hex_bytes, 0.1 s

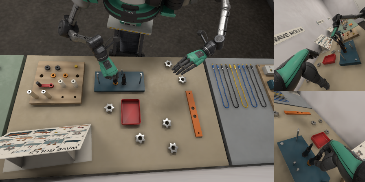R -50 796 437, 12 99 8, 52 0 -86, 7, tips 17 30 124, 15 59 126, 6 45 62, -11 43 56, -22 42 51. L 299 709 453, -42 87 -27, 73 50 46, 96, tips 15 12 123, 21 -106 124, 4 -106 125, -13 -107 122, -28 -104 102. Base. Camera 924, 9 91 40, 100 -9 0

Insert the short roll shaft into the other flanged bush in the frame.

8038008137F28017C3FFF800800800800800800800800800800800800800800800800800800800800800000800800800800800800800800800800800800800800800800800800
